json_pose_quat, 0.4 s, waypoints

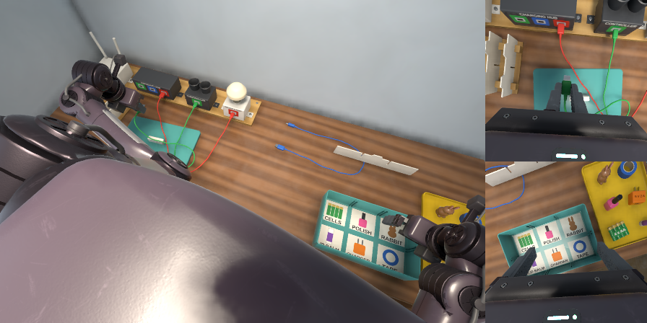R 425 -230 168, 34 0 -94, 0 -100 0, 110. L 347 617 135, 33 8 -94, 25 -97 0, 16. Base. Head 34 62. Camera 107 38 747, 39 27 -88, 56 -83 0
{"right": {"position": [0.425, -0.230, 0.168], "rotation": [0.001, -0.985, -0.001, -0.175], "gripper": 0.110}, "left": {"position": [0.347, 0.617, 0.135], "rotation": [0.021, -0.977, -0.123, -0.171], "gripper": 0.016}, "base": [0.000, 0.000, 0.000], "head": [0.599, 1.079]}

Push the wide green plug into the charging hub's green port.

{"right": {"position": [0.424, -0.233, 0.168], "rotation": [0.003, -0.984, -0.001, -0.176]}, "left": {"position": [0.346, 0.614, 0.137], "rotation": [0.023, -0.977, -0.122, -0.172], "gripper": 0.000}, "base": [0.021, 0.031, -0.002], "head": [0.597, 1.079]}
